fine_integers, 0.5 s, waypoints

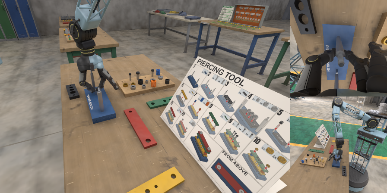R 534 -157 64, 2 -2 -100, 51 -86 3, 3, tips 0 -15 175, 30 99 175, 0 11 178, -30 99 175. Base. Camera -144 -483 471, 84 9 -54, 12 -99 1
53449,-15746,6418,30045,8327,244,252,0,-1466,17519,3034,9869,17525,0,1117,17774,-3034,9902,17510,0,0,0

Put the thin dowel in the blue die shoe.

53409,-15650,5239,30045,8327,249,0,0,-668,17145,3034,9861,17531,0,-286,17177,-3034,9883,17521,5,0,0
